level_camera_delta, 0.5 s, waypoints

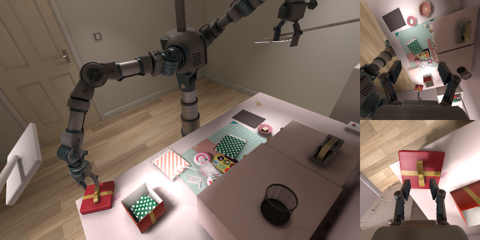R -481 705 488, -1 100 1, 97 1 25, 46. L 404 225 772, 0 100 0, 29 0 -96, 85. Base. Camera 817, -5 60 80, 100 9 0

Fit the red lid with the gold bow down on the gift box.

R503565498499499499500 L500500500 B500500500
